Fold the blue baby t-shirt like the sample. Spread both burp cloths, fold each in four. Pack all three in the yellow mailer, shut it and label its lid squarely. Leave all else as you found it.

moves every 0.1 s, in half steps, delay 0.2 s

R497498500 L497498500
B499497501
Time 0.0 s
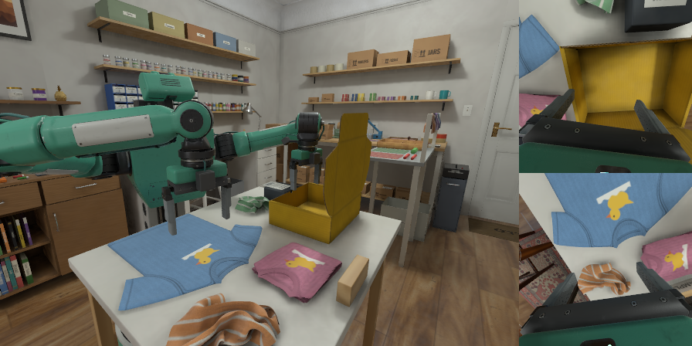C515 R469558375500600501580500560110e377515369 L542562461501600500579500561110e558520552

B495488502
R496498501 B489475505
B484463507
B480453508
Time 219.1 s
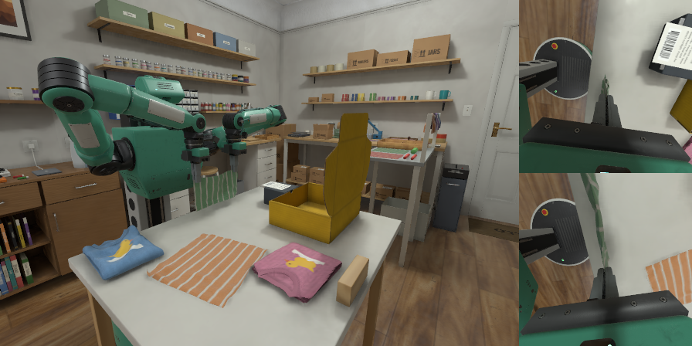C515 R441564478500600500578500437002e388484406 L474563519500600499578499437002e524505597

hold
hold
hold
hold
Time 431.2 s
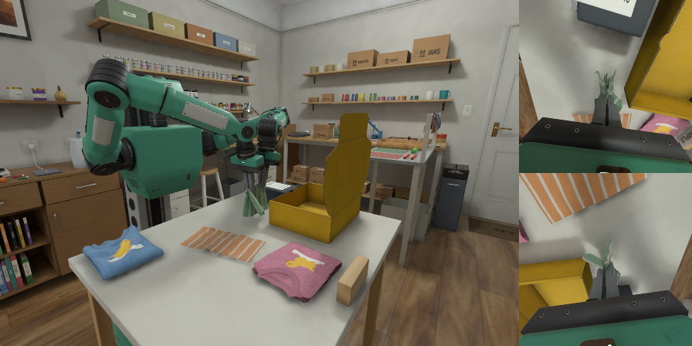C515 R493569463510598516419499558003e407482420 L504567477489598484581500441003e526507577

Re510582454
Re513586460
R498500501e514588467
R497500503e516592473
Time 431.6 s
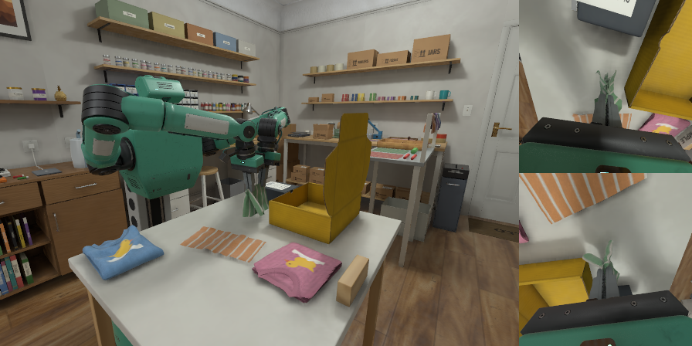C515 R493568463510598516419499558003e408497409 L504567477489598484581500441003e526507577

Re516592478
Re515590484
R497500503e520592493
Re520592499
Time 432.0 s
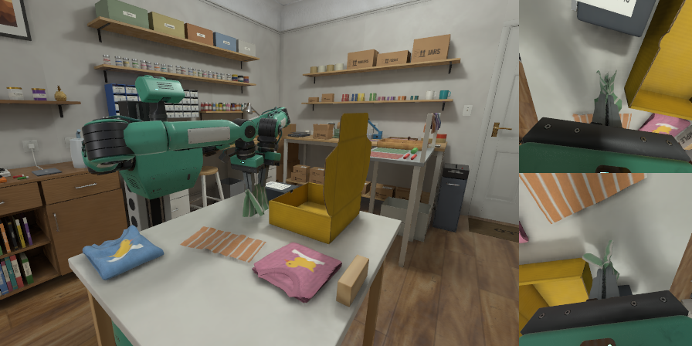C515 R493568463510598516419499558003e410516403 L504567477489598485581500441003e526507577

R497504503501500502500e520582504 L497502503
R495512504e511552504 L494510502
R490520506e497522497 L491518505
R487526509e497518497 L487526509
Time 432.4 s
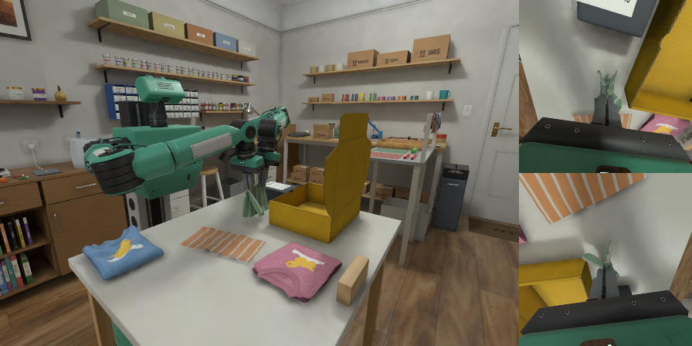C515 R493569463510598517419498559003e414534402 L504567478489598485581500441003e526507577

R484526509497500497500e491514492 L484528512497500497500
R478530514494500490500e486512491 L476528515494500490500e501506504
R475530517491500487500 L473530518491500487500e500504516
R475522519491498487500e492528494 L475522517490500488500e498498510
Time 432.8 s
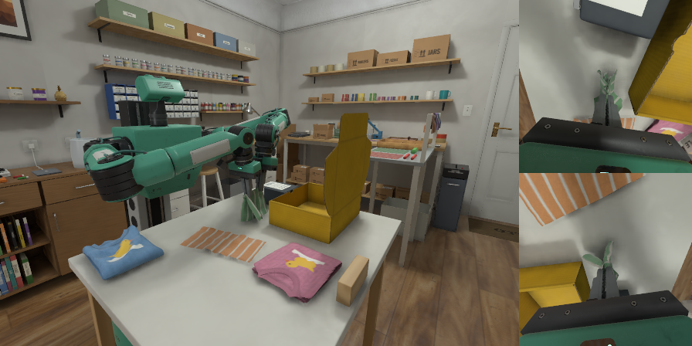C515 R490575465511598515419500559003e413538401 L501573479491598483581498441003e527509578

R476520518491498489500e502580506 L476520515492500491500e501502510
R478522517492498491500e512648526 L479520516494500490500
R473528518492500488500e511670543 L473524518491500487500
R469534522488502484500e501650547 L467530523488500484500
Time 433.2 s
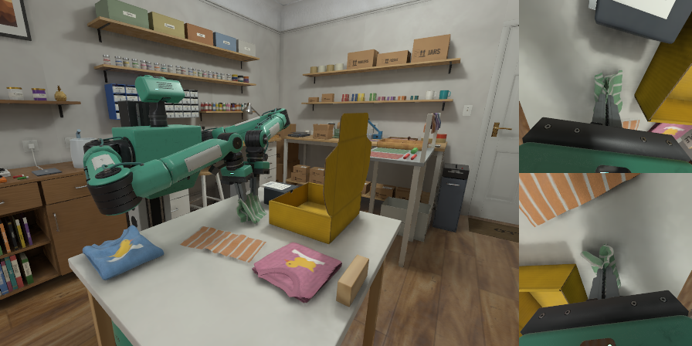C515 R485580469520598509419512557003e411546400 L496579483499597477580487442003e527509581

R464534526486500481500e493618543 L463532527487500482500
R464532526486500481500e487594537 L463532527487500482500
R466530525488500484500e485574532 L464528523488500484500
R464538526494500490500e485570532 L468526518491500487500
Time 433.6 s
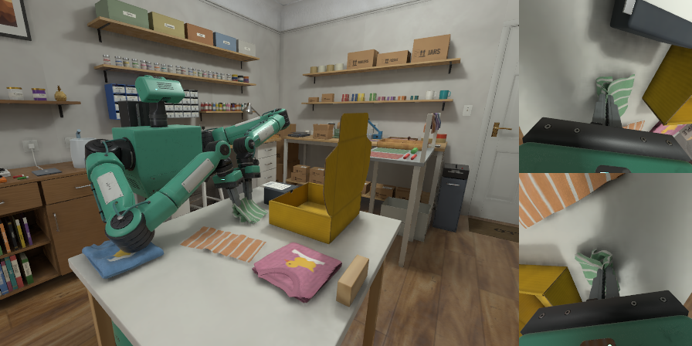C515 R479587473532595501421526556003e412577409 L490585488511594469578473444003e527509583

R463556516498500494500e484578533 L471532509495500488500
R460568509500500497500e485584537 L476534500498500489500
R458580510504500502500e487590543 L482532497501500489500
R457594511509502508500e483596547 L487528501505500490500
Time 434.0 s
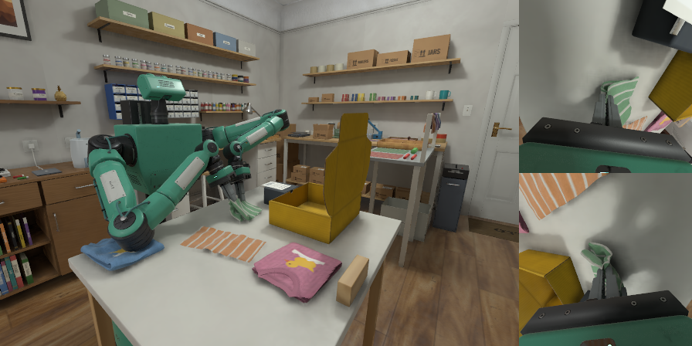C515 R476584478545588490426544552004e410584411 L484589494519589459575460447003e528510579

R457600511515504514500 L493526501508498493500
hold
R503510479504500502500e518496511 L503508479504502502500e501502523 B500500500
hold
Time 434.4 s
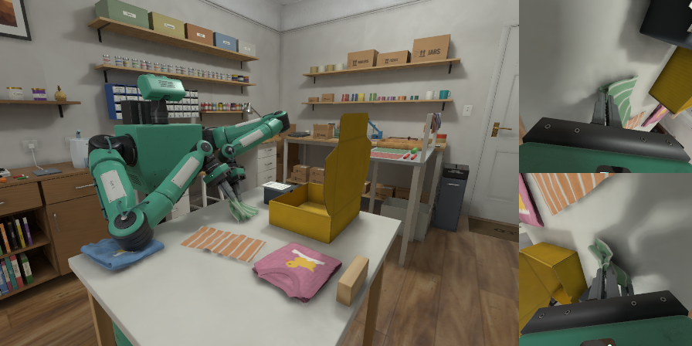C515 R475582479555582483431556545005e409584411 L480590495526584453572450451003e529512575

hold
R496506490503502500500
hold
R502514487
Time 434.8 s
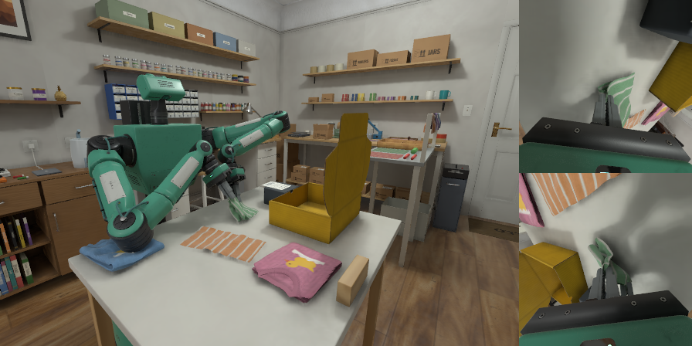C515 R475582478555582483430556545004e409583412 L480590493525584452572450451003e528512576

R504510486 L503510495
R503498485e508490509 L505498493e501488510
R504480486e507472508 L505482493e501470510
R505462488e508456506 L506466495e501456510
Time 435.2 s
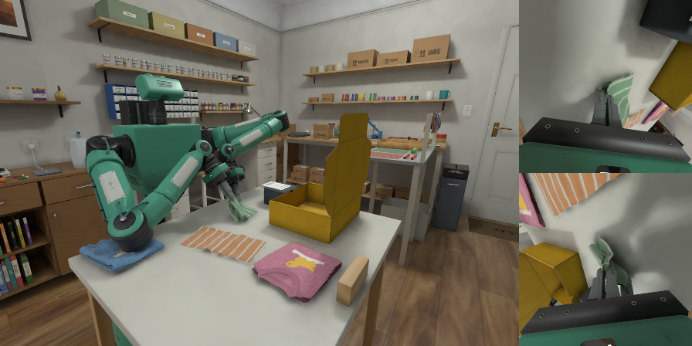C515 R474581478555582483431556545004e410583412 L479589493525584452571450451003e528512577

R502450496e507448505 L503456503e501452507
R497446505e501446502 L496456511e503454503
R495460507e496460498 L495470512e503470497
Re495482497
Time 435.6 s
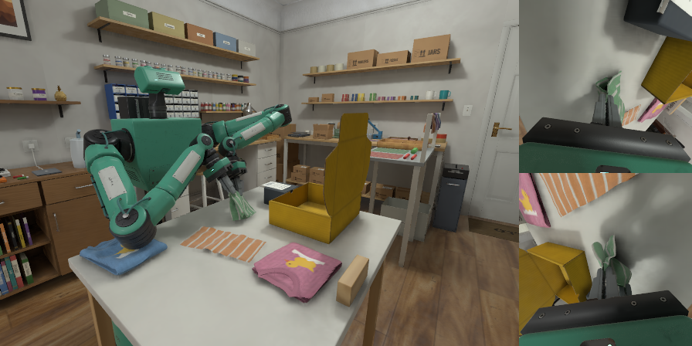C515 R476574476554583485430554546003e412576413 L481581491525585454572452450003e528504578

hold
hold
hold
R499498496
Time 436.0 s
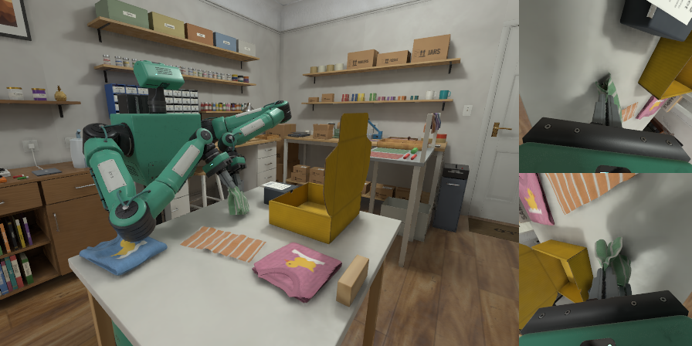C515 R475571477554583485430554546003e412572414 L481578492525585454572452450003e529499579

hold
hold
hold
hold
hold
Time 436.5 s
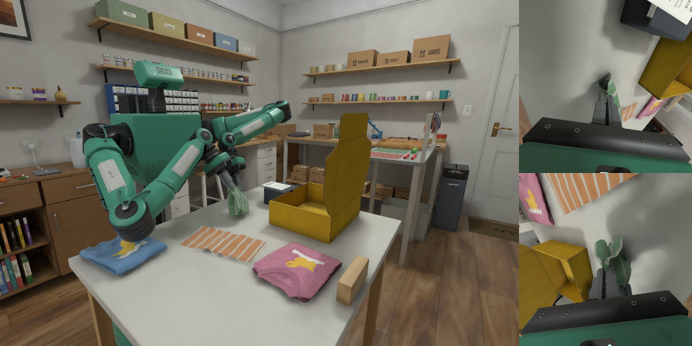C515 R475571477554583485430554546003e412571414 L481578492525585453572452450003e529499579

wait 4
R499496496
hold
R502492490501498502500 L502498499504496502500
R505488485502494506500 L505490493505490503500
R510482478504490507500 L509480486507486505500
R513478475504488507500 L511472482507486505500
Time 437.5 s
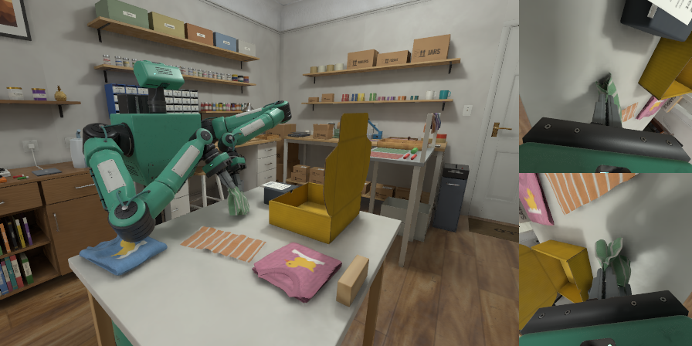C515 R475571477554583485430554546003e411572413 L481578492525585454572452450003e528499578

R513476473505488509500 L514466480507486505500
R515476471505488509500 L516464478507486505500
R515476474505488509500 L514462477507486505500
R515478474507488508500e492470478 L514462477505486506500e490474488
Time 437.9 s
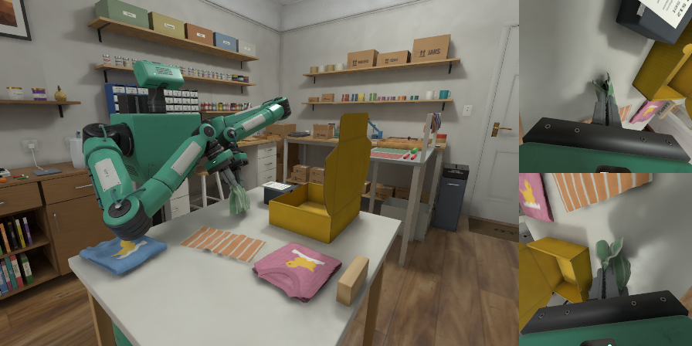C515 R478567472549587492422548541003e410569410 L484572488526588460579457456003e527495576

R513478475507488508500e488456468 L514462477504486505500
R512480477505488509500e489460472 L514466480504486505500
R510484481505488509500e494472484 L511472482505486503500
R508486485505488509500e495474485 L509478486505486506500
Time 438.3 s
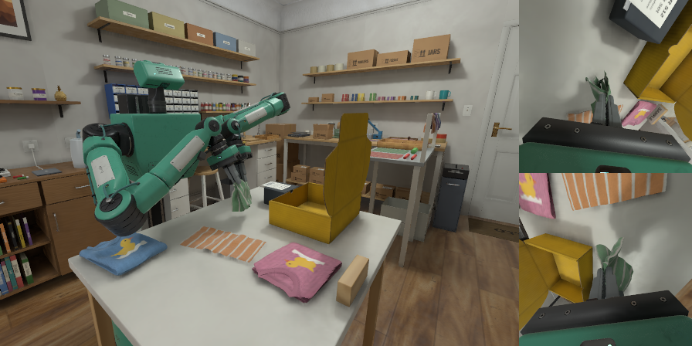C515 R482563466544590500416541536003e409562406 L487564484526591467585462463003e525489574

R503490492504492505500e495480488 L503486492504490505500
R500496497501496502500
hold
hold
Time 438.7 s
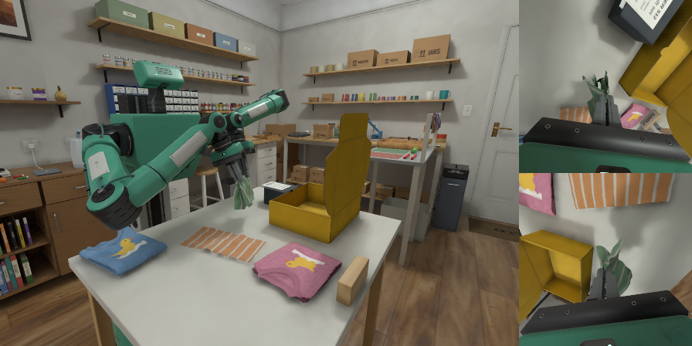C515 R484560463539592506412535531003e408556403 L489560481526593472589466469003e524486571

hold
hold
hold
R497500500
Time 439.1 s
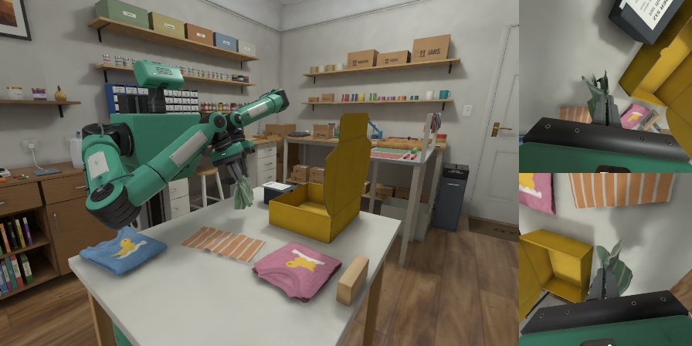C515 R484560463538592507411535530003e408556402 L489559481526593472589466470003e524486571

hold
hold
hold
Re499490496
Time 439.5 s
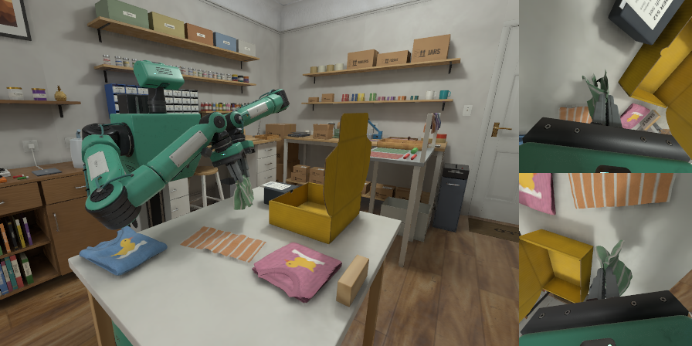C515 R484560463538592507411535530003e407556402 L489559481526593472589466470003e524486571

R500500500e490456479
Re482426468
Re477410464
R496498501501500502500e479408470
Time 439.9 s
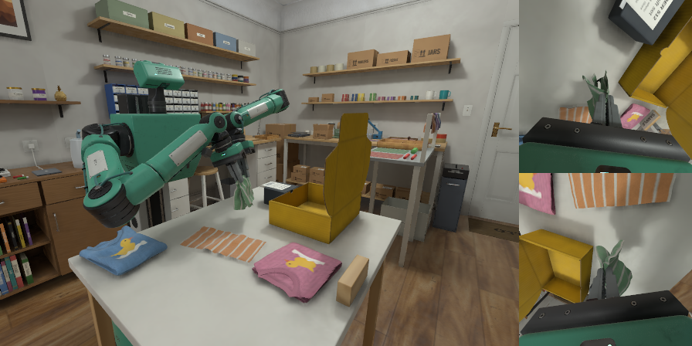C515 R484561463538592507411535530003e407552400 L489559481526593472589466470003e524486571

Re479408476
R497498500e483408483
Re484406490
R499498498500500500500e482408494
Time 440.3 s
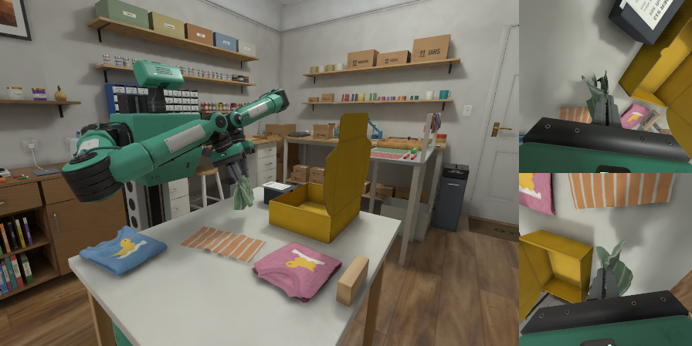C515 R484561463538592507411534530003e402533394 L489559481526593473589466470003e524486571

Re486408502
R497498500e489412509
Re488408513
Re487406519
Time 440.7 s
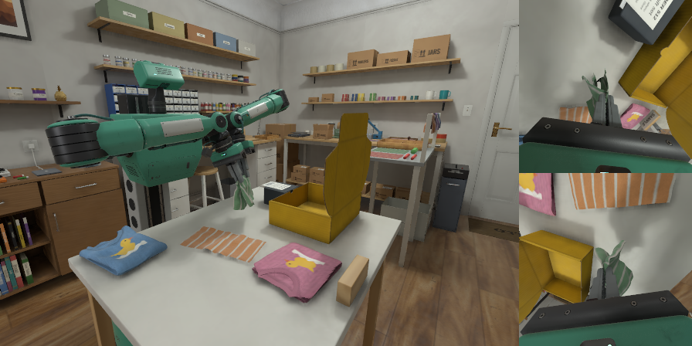C515 R484560463538592507411534530003e399513393 L489559481526593472589466470003e523486571

Re491410526 L498498501
Re493412532
R499498498e495414536
Re496414544
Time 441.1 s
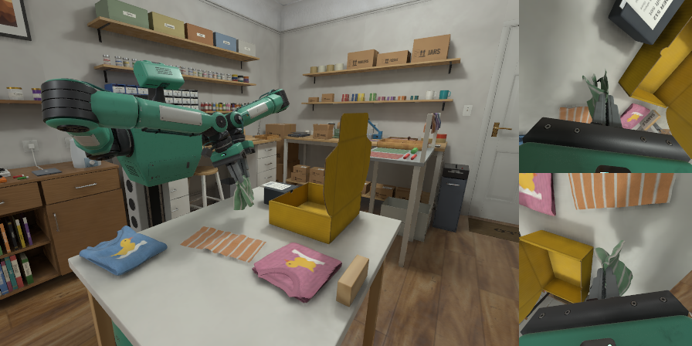C515 R484560463538592507411534530003e396493397 L489559480526593473589466470003e524486571

Re497420548
R497496500e499426551
Re500454534
hold
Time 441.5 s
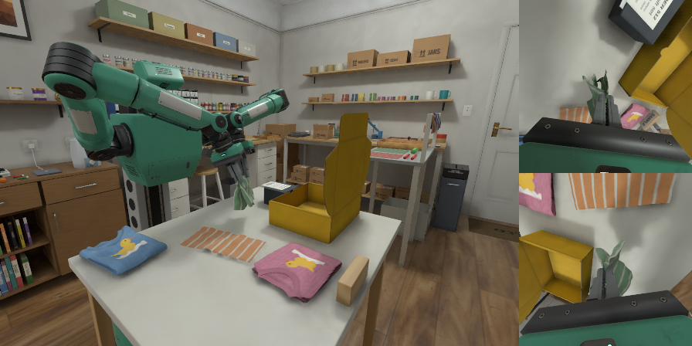C515 R484561463538592508411534530003e395475406 L489560480526593472589466470003e524486571

hold
R499498498499500498500
hold
hold
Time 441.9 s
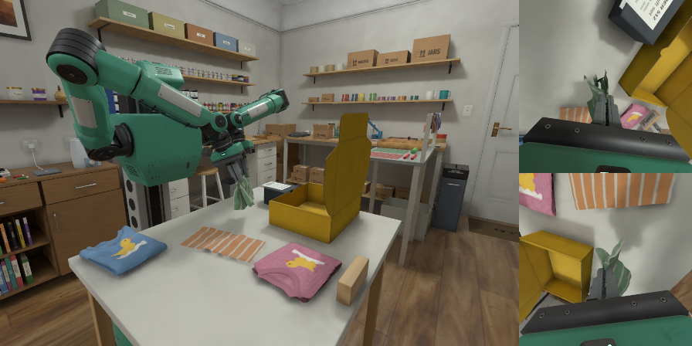C515 R484560463537592508411534530003e395468411 L489559480526593472589466470003e524486571

hold
hold
hold
hold
